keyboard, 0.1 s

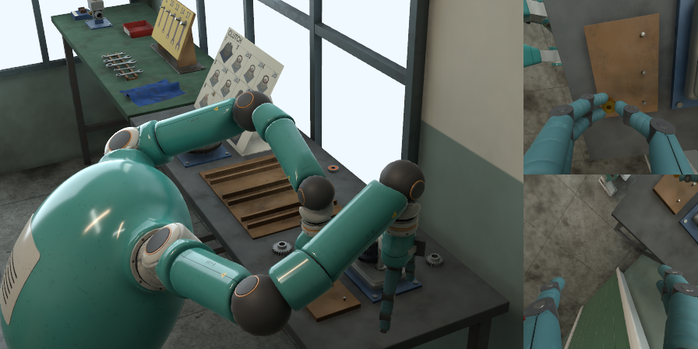R 203 845 1063, 0 100 1, 37 -1 93, 126, tips 0 -75 146, 12 74 147, -12 74 147. L 81 1012 1317, 0 100 0, 97 0 24, 9, tips 0 14 145, 12 -12 146, -12 -14 146. Base. Camera 1070, -2 49 87, 100 4 0

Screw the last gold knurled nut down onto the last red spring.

L> a5 r15 w15 q1 x9 thumb 0 -1 -1
